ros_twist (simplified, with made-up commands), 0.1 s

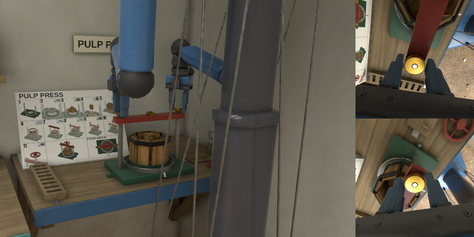R 385 -116 981, 0 0 -100, -78 -63 0, 41. L 393 120 981, 0 0 -100, -100 -7 0, 41. Base. Camera -803 650 1270, 82 -53 -23, -53 -85 5

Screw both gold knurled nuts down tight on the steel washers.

right_twist: {linear: {x: 0.000, y: 0.000, z: 0.000}, angular: {x: 0.01, y: 0.00, z: 2.22}}
right_gripper: {position: 0.041}
left_twist: {linear: {x: -0.006, y: 0.002, z: 0.006}, angular: {x: 0.01, y: 0.04, z: 2.22}}
left_gripper: {position: 0.041}
cmd_vel: {linear: {x: 0.000, y: 0.000}, angular: {z: 0.00}}
